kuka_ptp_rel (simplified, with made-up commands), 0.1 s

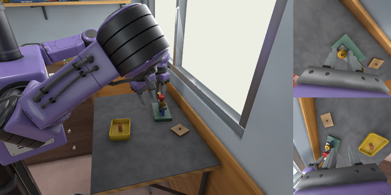R joints 134 33 53 119 86 65 143, 469 -78 180, 29 12 -95, -95 -7 -30, 38. L joints 102 6 60 52 -35 -90 -101, 627 64 100, 0 0 -100, 22 -98 0, 35. Torso joints 716. Base. Camera 143 -639 558, 43 75 -50, 86 -50 -2

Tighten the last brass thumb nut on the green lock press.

L: PTP_REL {A1 0.76, A2 -0.88, A3 -2.09, A4 -0.39, A5 1.98, A6 0.64, A7 9.20}
